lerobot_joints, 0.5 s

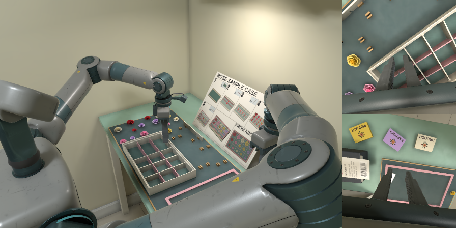R joints 131 36 -126 92 -58 81 -39, 627 -256 173, 1 0 -100, -99 13 -1, 34. L joints 112 42 -105 108 -74 85 28, 571 217 81, 0 0 -100, -58 -81 0, 22. Torso joints 528. Base. Camera 76 -581 727, 48 73 -49, 82 -57 -5
{"right_j1.pos": 130.8, "right_j2.pos": 35.5, "right_j3.pos": -125.6, "right_j4.pos": 91.8, "right_j5.pos": -58.0, "right_j6.pos": 80.9, "right_j7.pos": -38.9, "right_grip.pos": 26, "left_j1.pos": 112.2, "left_j2.pos": 42.0, "left_j3.pos": -105.4, "left_j4.pos": 108.2, "left_j5.pos": -74.5, "left_j6.pos": 84.8, "left_j7.pos": 27.7, "left_grip.pos": 17, "t1.pos": 528.3, "forward.pos": 0.0, "left.pos": 0.0, "turn_left.pos": 0.0}

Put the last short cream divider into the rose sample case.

{"right_j1.pos": 130.9, "right_j2.pos": 35.5, "right_j3.pos": -125.6, "right_j4.pos": 91.8, "right_j5.pos": -58.0, "right_j6.pos": 81.1, "right_j7.pos": -39.0, "right_grip.pos": 26, "left_j1.pos": 108.9, "left_j2.pos": 38.2, "left_j3.pos": -103.9, "left_j4.pos": 92.7, "left_j5.pos": -75.6, "left_j6.pos": 87.1, "left_j7.pos": -7.7, "left_grip.pos": 17, "t1.pos": 526.9, "forward.pos": 0.0, "left.pos": 0.0, "turn_left.pos": 0.0}
